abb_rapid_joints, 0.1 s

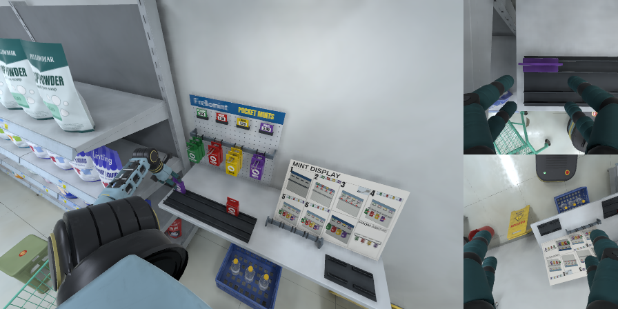R joints -14 147 46 101 -33 94 134, 374 -169 592, 0 0 -100, 0 100 0, 112, tips 19 -66 131, 19 66 131, -19 66 131, -19 -66 131. L joints -26 41 45 82 53 -73 71, 293 660 132, 29 10 -95, 34 -94 0, 62, tips 19 39 131, 19 -39 131, -19 -39 131, -19 39 132. Torso joints 853. Base. Head 45 40. Camera 111 62 763, 54 54 -64, 71 -71 0
T_ROB_R: MoveAbsJ [-13.7,146.5,46.2,100.9,-32.9,93.6,134.4], vmax, fine, tool0;
T_ROB_R: g_MoveTo 111.7;
T_ROB_R: Set_thumb [18.6,-65.9,131.1];
T_ROB_R: Set_index [18.6,65.7,131.2];
T_ROB_R: Set_middle [-18.6,65.7,131.2];
T_ROB_R: Set_ring [-18.6,-65.7,131.2];
T_ROB_L: MoveAbsJ [-26.3,41.2,45.0,81.9,52.8,-73.4,71.0], vmax, fine, tool0;
T_ROB_L: g_MoveTo 62.1;
T_ROB_L: Set_thumb [18.5,39.1,131.2];
T_ROB_L: Set_index [18.6,-39.3,131.2];
T_ROB_L: Set_middle [-18.6,-38.8,131.3];
T_ROB_L: Set_ring [-18.6,39.2,131.5];
Set_torso [853.0];
Set_base [0.0,0.0,0.0];
Set_head [45.0,39.9];

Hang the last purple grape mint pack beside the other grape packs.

T_ROB_R: Set_thumb [18.6,-65.8,131.2];
T_ROB_L: MoveAbsJ [-21.9,41.4,40.2,75.1,51.7,-69.0,68.9], vmax, fine, tool0;
T_ROB_L: g_MoveTo 61.9;
T_ROB_L: Set_thumb [18.5,39.7,131.2];
T_ROB_L: Set_index [18.6,-38.9,131.2];
T_ROB_L: Set_middle [-18.6,-38.4,131.4];
T_ROB_L: Set_ring [-18.6,39.1,131.6];
Set_head [44.9,40.0];
